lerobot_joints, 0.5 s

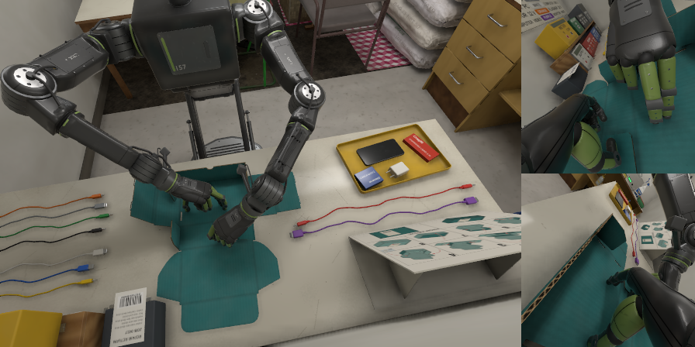R joints 107 25 -136 96 -52 11 128, 505 -43 17, 27 1 -96, 8 100 3, 96, tips 17 -9 122, 23 99 126, 7 106 125, -9 40 66, -21 39 59. L joints 73 20 -81 58 106 -49 -47, 603 17 11, 4 -13 -99, -32 94 -14, 18, tips 17 -23 106, 17 -70 108, 6 -43 74, -10 -40 66, -21 -39 59. Torso joints 353. Base. Camera 870 105 755, -52 5 -85, 17 98 -5
{"right_j1.pos": 107.1, "right_j2.pos": 25.0, "right_j3.pos": -135.7, "right_j4.pos": 96.4, "right_j5.pos": -51.7, "right_j6.pos": 10.9, "right_j7.pos": 127.6, "right_grip.pos": 100, "right_thumb_x.pos": 16.5, "right_thumb_y.pos": -9.3, "right_thumb_z.pos": 122.1, "right_index_x.pos": 23.1, "right_index_y.pos": 98.6, "right_index_z.pos": 126.3, "right_middle_x.pos": 6.7, "right_middle_y.pos": 106.4, "right_middle_z.pos": 125.4, "right_ring_x.pos": -9.5, "right_ring_y.pos": 39.9, "right_ring_z.pos": 65.6, "right_little_x.pos": -21.3, "right_little_y.pos": 38.7, "right_little_z.pos": 59.4, "left_j1.pos": 73.0, "left_j2.pos": 19.8, "left_j3.pos": -80.9, "left_j4.pos": 57.8, "left_j5.pos": 106.1, "left_j6.pos": -48.7, "left_j7.pos": -46.8, "left_grip.pos": 19, "left_thumb_x.pos": 17.4, "left_thumb_y.pos": -23.2, "left_thumb_z.pos": 106.0, "left_index_x.pos": 16.9, "left_index_y.pos": -70.2, "left_index_z.pos": 107.8, "left_middle_x.pos": 6.1, "left_middle_y.pos": -43.2, "left_middle_z.pos": 74.4, "left_ring_x.pos": -10.1, "left_ring_y.pos": -40.4, "left_ring_z.pos": 65.6, "left_little_x.pos": -21.1, "left_little_y.pos": -39.5, "left_little_z.pos": 59.1, "t1.pos": 353.2, "forward.pos": 0.0, "left.pos": 0.0, "turn_left.pos": 0.0}

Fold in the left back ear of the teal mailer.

{"right_j1.pos": 105.4, "right_j2.pos": 24.9, "right_j3.pos": -135.7, "right_j4.pos": 95.5, "right_j5.pos": -52.1, "right_j6.pos": 10.9, "right_j7.pos": 126.8, "right_grip.pos": 99, "right_thumb_x.pos": 16.8, "right_thumb_y.pos": -8.0, "right_thumb_z.pos": 122.6, "right_index_x.pos": 25.2, "right_index_y.pos": 97.4, "right_index_z.pos": 126.7, "right_middle_x.pos": 6.0, "right_middle_y.pos": 106.3, "right_middle_z.pos": 125.4, "right_ring_x.pos": -9.5, "right_ring_y.pos": 40.0, "right_ring_z.pos": 65.7, "right_little_x.pos": -21.1, "right_little_y.pos": 38.7, "right_little_z.pos": 59.4, "left_j1.pos": 75.2, "left_j2.pos": 21.2, "left_j3.pos": -81.3, "left_j4.pos": 58.3, "left_j5.pos": 105.7, "left_j6.pos": -52.1, "left_j7.pos": -45.5, "left_grip.pos": 13, "left_thumb_x.pos": 16.9, "left_thumb_y.pos": -27.3, "left_thumb_z.pos": 106.0, "left_index_x.pos": 17.4, "left_index_y.pos": -65.2, "left_index_z.pos": 107.8, "left_middle_x.pos": 6.2, "left_middle_y.pos": -43.3, "left_middle_z.pos": 74.5, "left_ring_x.pos": -10.6, "left_ring_y.pos": -41.0, "left_ring_z.pos": 65.1, "left_little_x.pos": -20.7, "left_little_y.pos": -39.5, "left_little_z.pos": 59.1, "t1.pos": 352.8, "forward.pos": 0.0, "left.pos": 0.0, "turn_left.pos": 0.0}
